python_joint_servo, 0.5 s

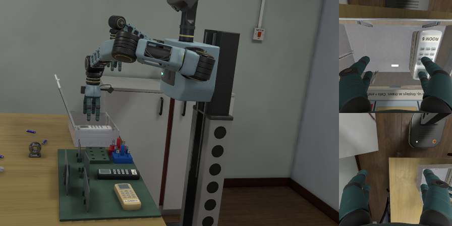R joints 111 109 -82 131 -77 115 114, 272 -421 271, 0 0 -100, 0 100 0, 112, tips 19 -66 131, 19 66 131, -19 66 131, -19 -66 131. L joints 101 -8 -113 78 -73 69 173, 411 -107 98, 0 1 -100, -3 100 1, 106, tips 19 61 131, 19 -61 131, -19 -61 131, -19 61 131. Torso joints 639. Base. Camera 617 1567 525, -31 -92 -23, -95 29 10
right.servo_j([1.934, 1.901, -1.435, 2.279, -1.337, 2.010, 1.993])
right.gripper.move(0.112)
right.move_thumb(0.019, -0.066, 0.131)
right.move_index(0.019, 0.066, 0.131)
right.move_middle(-0.019, 0.066, 0.131)
right.move_ring(-0.019, -0.066, 0.131)
left.servo_j([1.769, -0.135, -1.967, 1.364, -1.280, 1.213, 3.011])
left.gripper.move(0.106)
left.move_thumb(0.019, 0.061, 0.131)
left.move_index(0.019, -0.061, 0.131)
left.move_middle(-0.019, -0.061, 0.131)
left.move_ring(-0.019, 0.061, 0.131)
torso.move(0.639)
base.move(0.000, 0.000, 0.000)

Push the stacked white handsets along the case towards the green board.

right.servo_j([1.935, 1.899, -1.433, 2.278, -1.334, 2.011, 1.995])
left.servo_j([1.632, -0.265, -2.060, 1.208, -1.316, 1.120, 2.997])
left.gripper.move(0.107)
left.move_index(0.019, -0.062, 0.131)
